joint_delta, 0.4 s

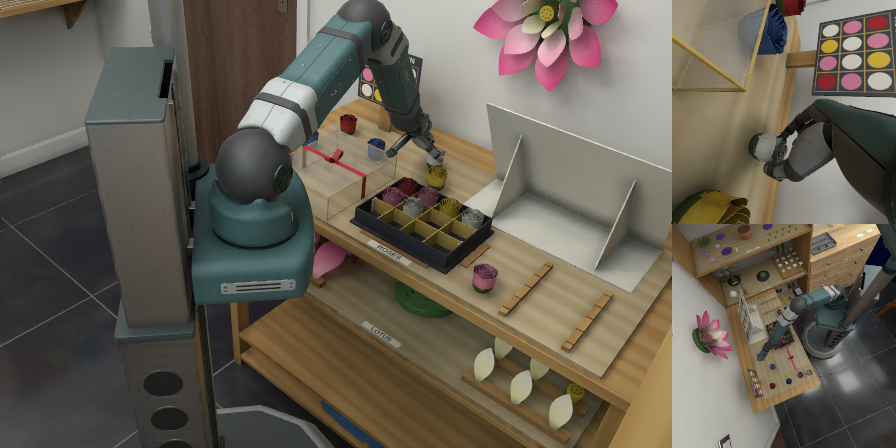R joints -50 61 83 -18 -55, 539 538 57, 66 1 -75, -1 100 0, 27, tips 15 17 124, 15 74 126, 6 43 72. Torso joints 636. Base. Camera 38 -822 859, 15 79 -59, 99 -15 5

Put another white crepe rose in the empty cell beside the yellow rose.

R500455521524500484t500505499i500494499m500500497 B500500500
